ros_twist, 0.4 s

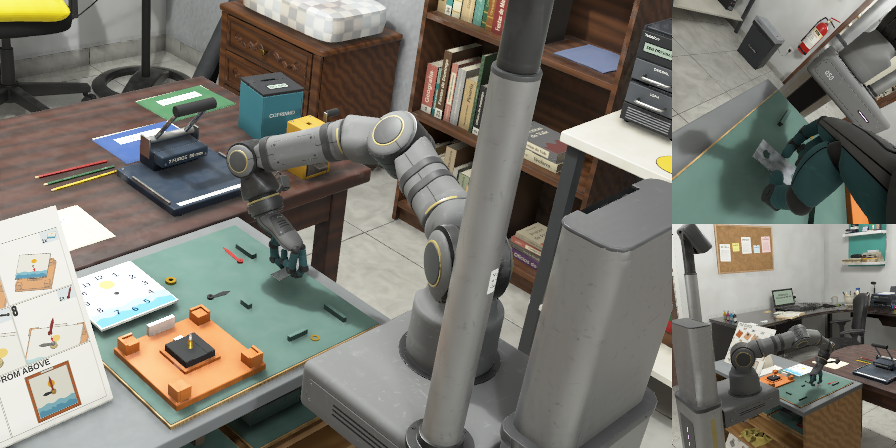R 465 -41 41, -2 0 -100, -100 1 2, 11, tips 15 23 90, 15 55 92, 6 37 55. Base. Camera -593 960 974, 60 -63 -49, -68 -73 10

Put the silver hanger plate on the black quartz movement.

twist: {linear: {x: -0.036, y: 0.185, z: 0.048}, angular: {x: -0.02, y: -0.02, z: -1.21}}
gripper: {position: 0.007}
thumb: {thumb_x: 0.000, thumb_y: 0.000, thumb_z: 0.000}
index: {index_x: 0.000, index_y: 0.000, index_z: 0.000}
middle: {middle_x: 0.000, middle_y: 0.000, middle_z: 0.000}
cmd_vel: {linear: {x: 0.000, y: 0.000}, angular: {z: 0.000}}
